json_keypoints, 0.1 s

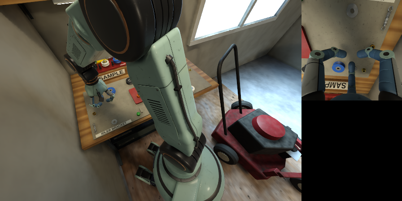R 396 -72 80, -1 -1 -100, 88 48 -1, 29, tips 0 -22 133, 19 11 133, -19 11 132. Base. Camera 10 144 574, 27 -54 -80, -90 -44 0
{"arm": {"points": [397.6, -70.8, 200.2, 375.2, -83.5, 80.5, 417.7, -60.1, 79.9], "thumb": [0.0, -22.5, 132.7], "index": [19.4, 11.3, 132.8], "middle": [-18.9, 10.9, 132.4]}, "base": [0.0, 0.0, 0.000]}

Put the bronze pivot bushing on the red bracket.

{"arm": {"points": [428.3, -31.1, 186.7, 406.1, -42.4, 66.8, 450.1, -21.1, 66.6], "thumb": [0.0, -22.4, 132.8], "index": [19.6, 11.5, 132.9], "middle": [-19.1, 11.1, 132.6]}, "base": [0.1, -0.1, 0.000]}
